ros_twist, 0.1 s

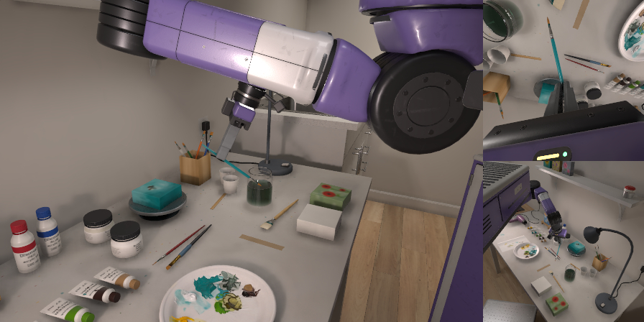R 446 -426 213, 37 -16 -92, 24 97 -7, 5. Camera 641 320 481, -30 -89 -35, -95 31 1

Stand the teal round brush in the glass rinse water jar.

twist: {linear: {x: -0.073, y: -0.095, z: 0.078}, angular: {x: -0.01, y: -0.39, z: -0.62}}
gripper: {position: 0.000}
